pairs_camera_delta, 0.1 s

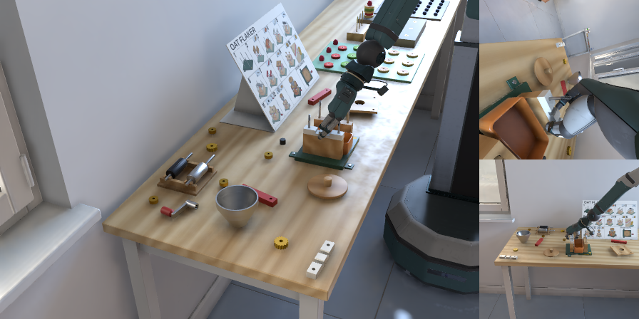R 231 -78 1493, -40 65 64, -40 51 -76, 18, tips 15 24 124, 16 70 126, 7 44 71. Base. Camera 849, -5 -84 -54

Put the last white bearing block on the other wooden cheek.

position x=+0 y=+0 z=+0 rotation rx=+0.0 ry=+0.0 rz=+0.1 grip=-1 thumb thumb_x=+0 thumb_y=-1 thumb_z=+0 index index_x=+0 index_y=+0 index_z=+0 middle middle_x=-1 middle_y=+0 middle_z=+3 | base forward=+0 left=+0 turn_left=+0.0
